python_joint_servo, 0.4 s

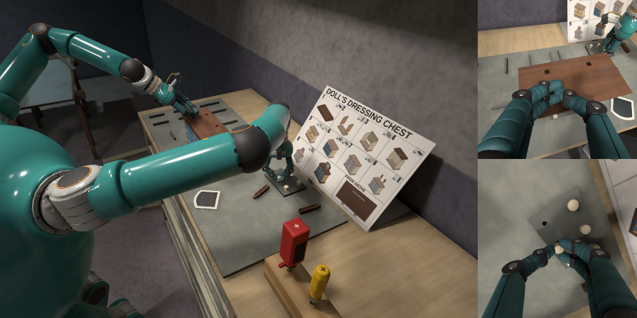R joints 121 75 -104 74 105 -74 80, 608 -390 51, 4 -7 -100, 53 -85 8, 4, tips 0 -12 145, 12 10 146, -12 8 146. L joints 141 54 -101 108 -103 38 -36, 577 -58 198, 52 -50 -69, -69 -72 0, 0, tips 0 4 144, 12 -1 145, -12 0 145. Torso joints 378. Base. Camera -87 -716 689, 66 46 -60, 57 -82 0
right.servo_j([2.108, 1.303, -1.820, 1.300, 1.834, -1.300, 1.401])
right.gripper.move(0.004)
right.move_thumb(0.000, -0.012, 0.145)
right.move_index(0.012, 0.010, 0.146)
right.move_middle(-0.012, 0.008, 0.146)
left.servo_j([2.466, 0.943, -1.762, 1.878, -1.803, 0.668, -0.620])
left.gripper.move(0.000)
left.move_thumb(0.000, 0.004, 0.144)
left.move_index(0.012, -0.001, 0.145)
left.move_middle(-0.012, 0.000, 0.145)
torso.move(0.378)
base.move(0.000, 0.000, 0.000)

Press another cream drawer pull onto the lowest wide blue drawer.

right.servo_j([2.201, 1.370, -1.852, 1.537, 1.706, -1.283, 1.245])
right.gripper.move(0.000)
right.move_thumb(0.000, -0.007, 0.143)
right.move_index(0.012, 0.006, 0.145)
right.move_middle(-0.012, 0.006, 0.145)
left.servo_j([2.464, 0.941, -1.763, 1.876, -1.804, 0.667, -0.620])
left.move_thumb(0.000, -0.010, 0.136)
left.move_index(0.012, 0.010, 0.139)
left.move_middle(-0.012, 0.011, 0.139)
